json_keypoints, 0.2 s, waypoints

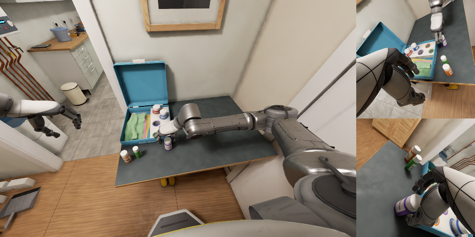R 500 -33 83, 10 -2 -99, 19 98 0, 59, tips 12 13 134, 25 89 135, 7 89 135, -11 43 71. L 490 337 284, 0 0 -100, -55 83 0, 48, tips 13 -19 134, 25 -83 135, 7 -83 135, -11 -83 131. Base. Head -12 46. Camera 134 -15 633, 68 -14 -72, -20 -98 0
{"right": {"points": [487.5, -30.4, 202.1, 492.5, -71.7, 82.7, 507.3, 6.4, 82.8], "thumb": [12.4, 12.9, 133.7], "index": [25.5, 88.7, 135.4], "middle": [6.6, 88.5, 135.5], "ring": [-10.7, 43.1, 71.2]}, "left": {"points": [490.1, 337.1, 404.4, 471.0, 365.5, 284.4, 508.7, 308.8, 284.3], "thumb": [13.3, -18.6, 134.3], "index": [24.6, -82.9, 135.2], "middle": [6.5, -82.7, 135.0], "ring": [-11.4, -83.0, 131.3]}, "base": [0.0, 0.0, 0.000], "head": [-0.202, 0.799]}

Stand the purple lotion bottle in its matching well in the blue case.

{"right": {"points": [487.7, -30.5, 202.3, 493.3, -69.2, 83.0, 507.2, 3.7, 83.0], "thumb": [13.4, 16.9, 133.7], "index": [25.5, 85.7, 135.4], "middle": [6.6, 84.5, 135.5], "ring": [-10.7, 43.1, 71.3]}, "left": {"points": [490.1, 337.3, 404.3, 471.1, 365.7, 284.3, 508.7, 308.9, 284.2], "thumb": [13.2, -18.6, 134.3], "middle": [6.5, -82.5, 135.0], "ring": [-11.4, -83.0, 131.2]}, "base": [-0.1, 0.0, 0.000]}
